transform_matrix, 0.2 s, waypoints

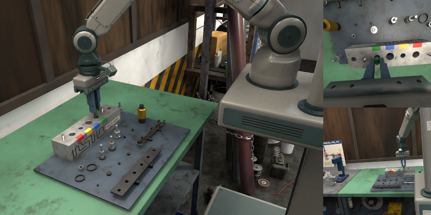R 552 327 108, -1 0 -100, 0 100 0, 13. Base. Camera -16 968 556, 40 -79 -47, -89 -45 0
matrix: -1.000 -0.005 -0.011 0.552 -0.005 1.000 -0.001 0.327 0.011 -0.001 -1.000 0.108; gripper: 0.013
base: 0.000 0.000 0.000

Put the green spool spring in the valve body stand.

matrix: -1.000 -0.005 -0.011 0.551 -0.005 1.000 -0.001 0.328 0.011 -0.001 -1.000 0.104; gripper: 0.000
